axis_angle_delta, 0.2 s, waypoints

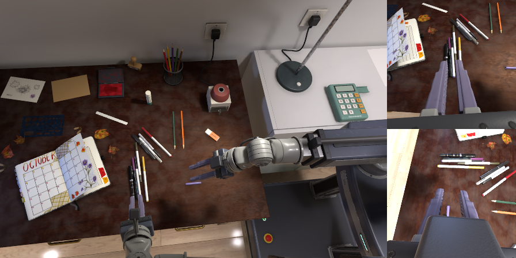R 632 -181 163, 70 0 -71, 0 -100 0, 27. L 814 -113 173, 9 -74 -67, -99 -11 0, 12. Camera 716 18 991, -11 -39 -91, -99 11 7

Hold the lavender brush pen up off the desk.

right position: 0.0 0.0 -2.8; rotation: -0.03 -1.00 0.01 1.1
left position: -0.1 0.0 -2.8; rotation: -0.99 0.15 -0.03 0.8
